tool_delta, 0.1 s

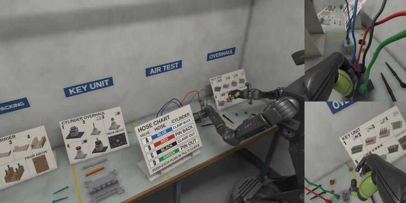R 575 851 1408, -85 50 17, 21 2 98, 12, tips 17 28 107, 17 66 108, 6 44 74, -10 40 66, -21 39 60. L 218 983 1290, -36 72 59, 85 0 52, 0, tips 21 -44 80, 16 -55 127, 7 -43 75, -10 -40 66, -22 -39 60. Base. Camera 1055, -2 52 85, 100 5 0

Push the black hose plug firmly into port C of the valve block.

R500500499500500500499t500500500i500500500m500500500r500500500l500500500 L494501504500500500500t500500500i501507498m500500500r500500500l500500501 B500500500
